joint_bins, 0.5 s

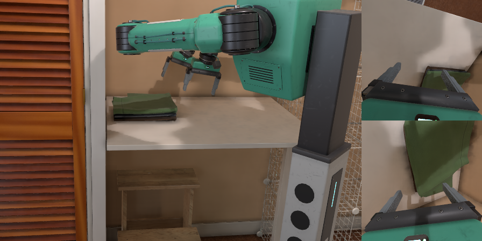R joints 71 44 -81 93 71 -67 89, 682 -213 150, 28 19 -94, 59 73 33, 110. L joints 80 7 -96 110 67 -91 64, 442 -82 170, 20 2 -98, 63 76 15, 110. Torso joints 771. Base. Camera -573 1282 620, 59 -74 -33, -77 -64 5

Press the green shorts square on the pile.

129 163 125 158 133 110 125 255 128 128 128 128 128 128 128 255 129 128 128 128
